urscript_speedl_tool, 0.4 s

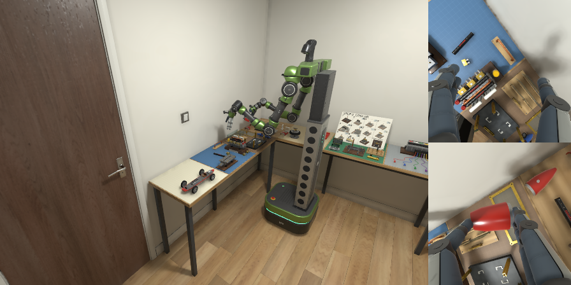R 353 801 2317, -42 88 20, 83 28 48, 67, tips 0 -54 146, 12 29 158, -12 29 158. L 108 733 1954, -31 95 8, -11 -11 99, 126, tips 0 75 145, 12 -74 147, -12 -74 147. Base. Camera 1786, -1 42 91, 100 3 0

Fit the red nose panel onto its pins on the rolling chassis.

speedl(in_tool([-0.091, -0.215, -0.004, 0.07, -0.18, 0.42]), a=5) # right
rq_move(150) # right
set_thumb([0.000, 0.000, 0.000]) # right
set_index([0.000, 0.000, 0.000]) # right
set_middle([0.000, 0.000, 0.000]) # right
speedl(in_tool([0.001, -0.001, 0.000, 0.00, 0.00, 0.00]), a=5) # left
rq_move(0) # left
set_thumb([0.000, 0.000, 0.000]) # left
set_index([0.000, 0.000, 0.000]) # left
set_middle([0.000, 0.000, 0.000]) # left
set_base([0.000, 0.000, 0.000])
